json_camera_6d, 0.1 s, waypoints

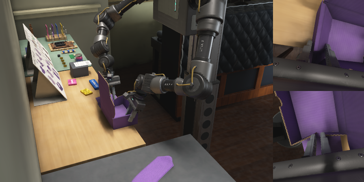R -139 39 1618, 13 97 19, -91 19 -35, 13. L -38 134 1475, -38 83 40, -36 -54 76, 34. Base. Camera 1650, -1 -88 -48
{"right": {"position": [-0.139, 0.039, 1.618], "rotation": [0.381, 0.122, -0.916, -0.915, 0.192, -0.355], "gripper": 0.013}, "left": {"position": [-0.038, 0.134, 1.475], "rotation": [-0.851, -0.143, -0.505, -0.362, -0.536, 0.763], "gripper": 0.034}, "base": [0.000, 0.000, 0.000]}

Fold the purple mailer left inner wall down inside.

{"right": {"position": [-0.139, 0.046, 1.626], "rotation": [0.385, 0.136, -0.913, -0.912, 0.207, -0.354], "gripper": 0.016}, "left": {"position": [-0.038, 0.145, 1.477], "rotation": [-0.852, -0.141, -0.504, -0.444, -0.316, 0.839], "gripper": 0.034}, "base": [0.000, 0.000, 0.000]}
